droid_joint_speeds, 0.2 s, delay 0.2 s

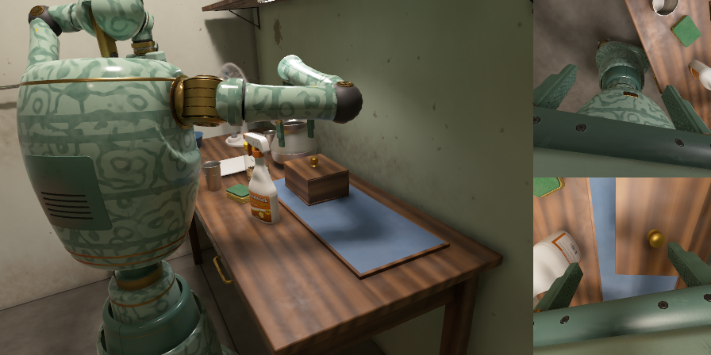R joints 77 71 -61 117 130 -124 33, 432 -354 212, 0 0 -100, 80 -59 0, 110. L joints 149 28 -103 119 163 -97 112, 340 78 389, 0 0 -100, 0 -100 0, 110. Torso joints 270. Base. Camera -656 -639 560, 86 32 -39, 31 -95 -9

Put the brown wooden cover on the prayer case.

done
